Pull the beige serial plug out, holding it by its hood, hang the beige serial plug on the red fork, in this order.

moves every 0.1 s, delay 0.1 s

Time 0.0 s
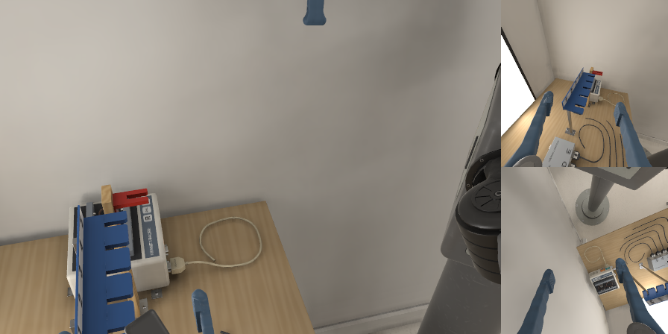C540 R527585454500600500502500400124e604531484 L474615324455542579589511544124e587587271

hold
L503500503
L507500507500499499493
L515501516500498499500
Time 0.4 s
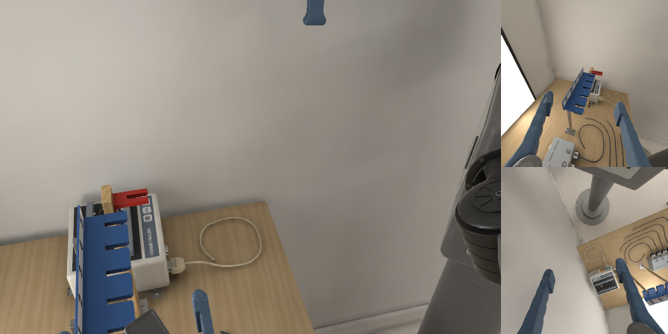C540 R527585454500600500502500400124e604531484 L474616324455542579589510544124e587587271

L525502525499496498493
L533506536499495496500
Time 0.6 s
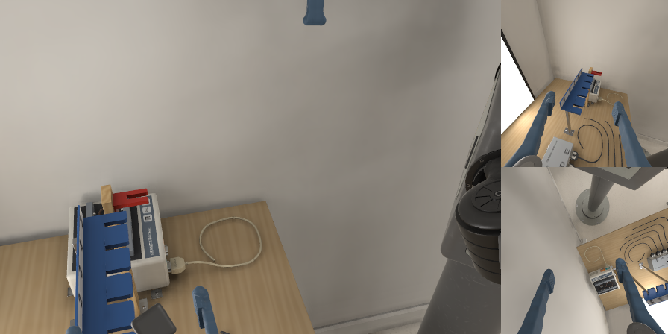C540 R527585454500600500502500400124e604531484 L476616326455542579589510545117e589586271

L539511544499494494493
L539521548499493492500
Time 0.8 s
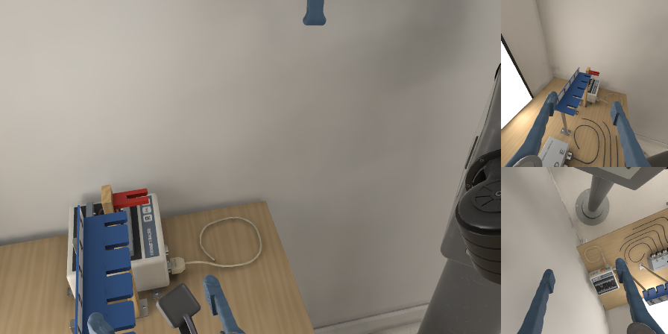C540 R527585454500600500502500400124e604531484 L480616331454543577588509547110e593584272

L536532548498492491494
L528543544498492489500
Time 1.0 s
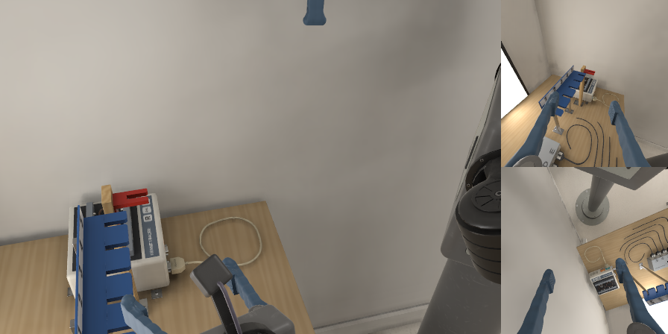C540 R527585454500600500502500400124e604531484 L486618338453545575586506550103e599581274

L520553540499493488495
L511561535499493488500
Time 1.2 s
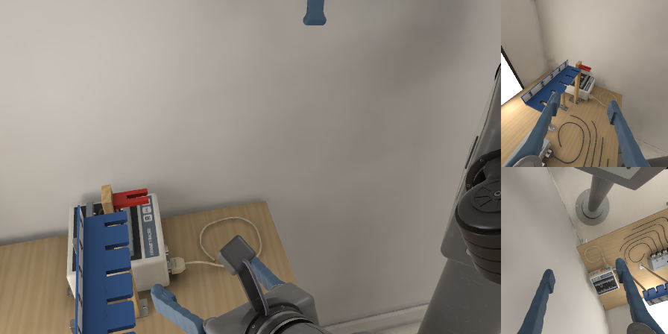C540 R527585454500600500502500400124e604531484 L491624345452549573584502554097e601578276

L504566531499493488495
L499569529499492488500
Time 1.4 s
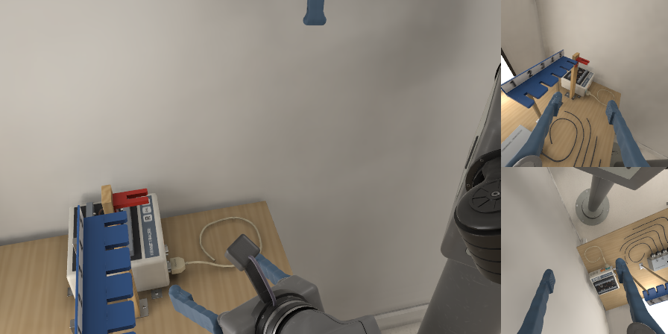C540 R527585454500600500502500400124e604531484 L493633351452552571582497557092e599576277

L496571528500491489495
L494571528500490490500
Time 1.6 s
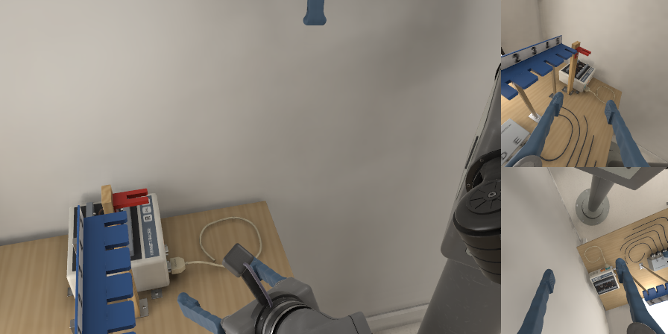C540 R527585454500600500502500400124e604531484 L493644356453555569579492561087e592575276

L492571529500489491495
L491570531500488491500
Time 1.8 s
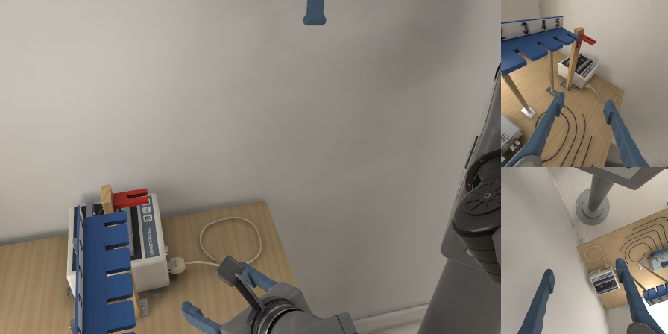C540 R527585454500600500502500400124e604531484 L491655360453557567576487564082e582576275

L490568533501486492495e419530508
L491566537501484493500e419544510
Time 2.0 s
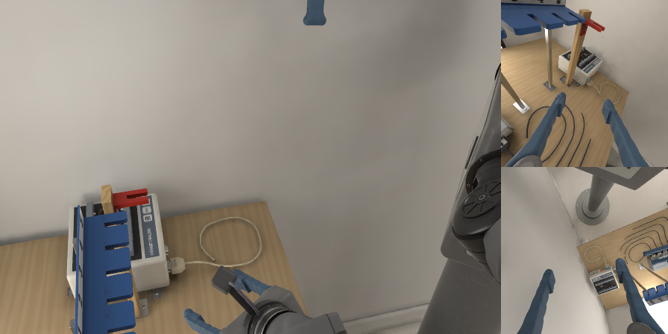C540 R527585454500600500502500400124e604531484 L490665365452559564571484568077e570578276

L491564540501482494494
L492560542501480494500
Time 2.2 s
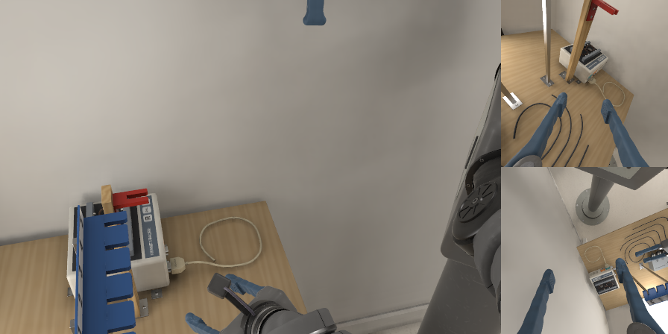C540 R527585454500600500502500400124e604531484 L488675371449560562565480573072e557583277

L492555543500478495500
L493547544499476495496
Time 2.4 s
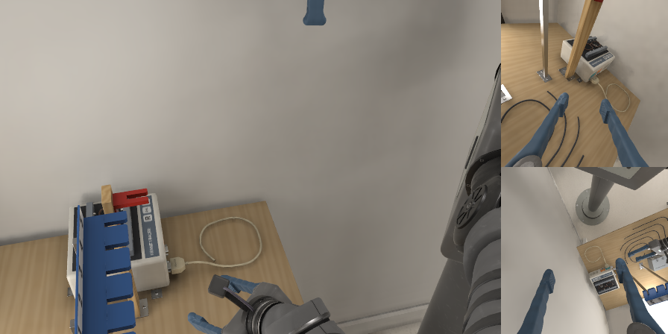C540 R527585454500600500502500400124e604531484 L486685377446561557557477579066e546595278

L494540545497475495500e480656528
L495531547495474496500e485655550
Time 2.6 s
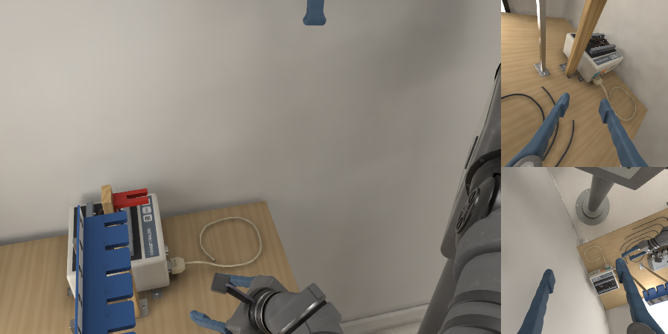C540 R527585454500600500502500400124e604531484 L484693384440562551547475585062e540614278

L496522548493475496500
L496513548492475497500
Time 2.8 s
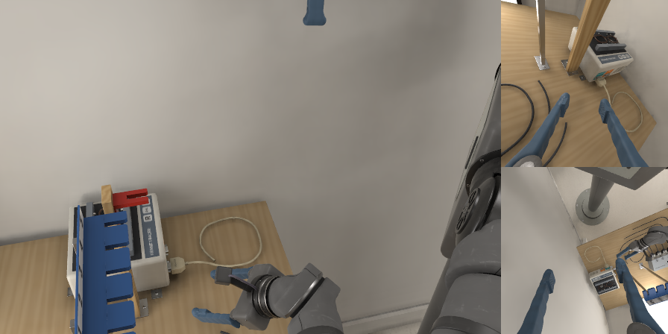C540 R527585454500600500502500400124e604531484 L483699390436565541533476591062e537638283

L495504546491476497500
L494497543490476498500
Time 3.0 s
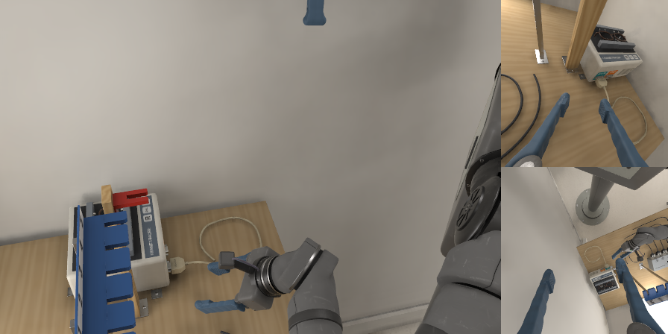C540 R527585454500600500502500400124e604531484 L482702397433568530520478595062e535658295

L493491540489476498500
L492488537488476499500e512567624
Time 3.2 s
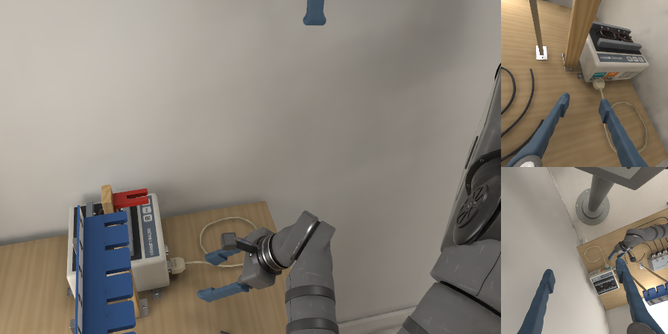C540 R527585454500600500502500400124e604531484 L481702404431570518508482598062e532673310

L491487534488477499500
L490489529489480499500
